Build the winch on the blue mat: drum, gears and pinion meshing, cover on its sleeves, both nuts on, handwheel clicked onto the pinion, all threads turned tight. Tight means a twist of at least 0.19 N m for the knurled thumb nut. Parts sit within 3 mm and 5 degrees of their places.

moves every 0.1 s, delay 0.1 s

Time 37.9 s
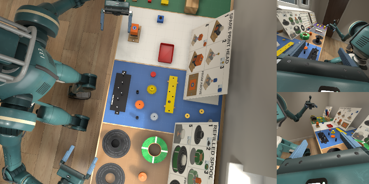C577 R444782250543514589590482460110e358808227 L475764381493515401401490505110e419799446

hold
R500497500 L500497500
R500491500e500491500 L500491500e500491500
R500484500e500483501 L500484500e499483500
R500483500e500481501 L500483500e499481499
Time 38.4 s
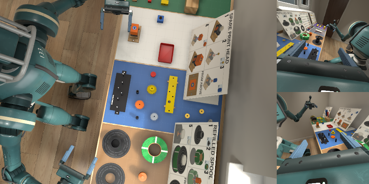C577 R444779250543514589590482460110e358807226 L475761381493515401401490505110e419798446

R500488500e500486500 L500488500e499487499
hold
hold
hold
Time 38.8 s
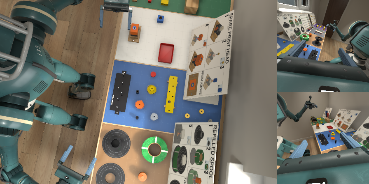C577 R444775250543514589590482460110e358801227 L475757381493516401401490505110e419792446

R500499500
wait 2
B503504500
B508509500
B513515500
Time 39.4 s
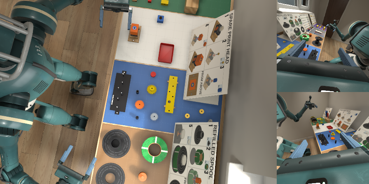C577 R444774250543514589590482459110e359801227 L476757382493516401401491505110e419792446

B518520499
B522524499
B525528499
B528532500
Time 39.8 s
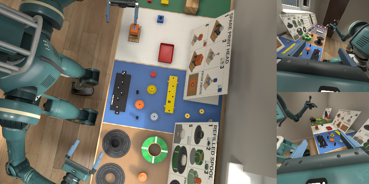C577 R452774257543514589590482459110e367801234 L484757388493516401401491505110e428792453

B530535500
B532536499
B533536499
B532536499
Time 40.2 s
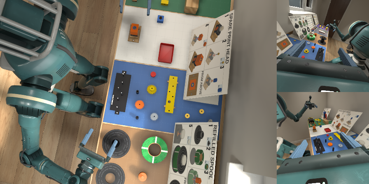C577 R467774270543514589590482459110e381801246 L499757401493516401401490505110e443792465

B531536499
B530534499
B527531500
B524527500
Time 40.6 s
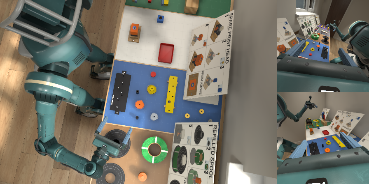C577 R483774282544514589589482459110e397801259 L515757413493515401401490506110e459792478

B520522500
B516518499
B511513499
B507508500
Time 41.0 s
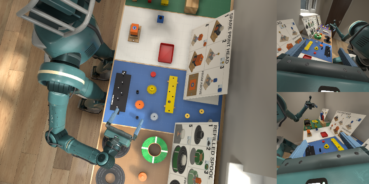C577 R493775291544514589589483459110e407801268 L526757422493515401401490506110e469792487

hold
hold
hold
hold
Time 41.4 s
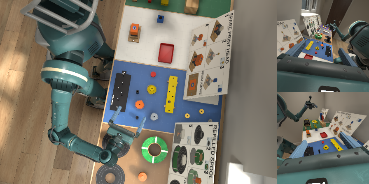C577 R495774292544514589589482459110e409801269 L528757423493516401401490506110e471792488

hold
L499507490503499500464
L499515479507498501500
L498523467510497501500
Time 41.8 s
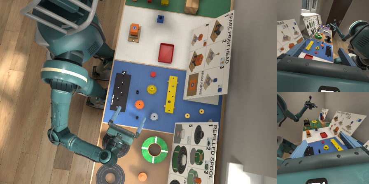C577 R495774292544514589589482459110e409801269 L528758422493517402401490505104e471792488

L498528459513495501500
L497532455514495501500
L497532455514495501500
L498532455515494501500e517500491
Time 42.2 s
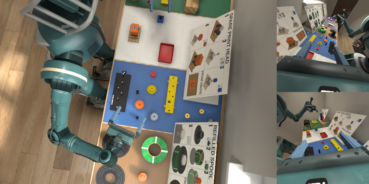C577 R495774292544514589589482459110e409801269 L526770405498534406401489498074e472792488

L497532455515494501500e522503485
L497532454515495501500e525505479
L497532455515495501500e528506472
L497532455515494501500e528509466
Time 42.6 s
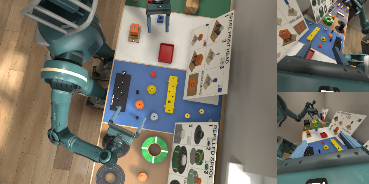C577 R495774293544514589589482459110e409801269 L525783386504554416401489488074e481793482

L497533455514494501500
L497532455514495501500
L497532455515495502500
L496531455515494502500
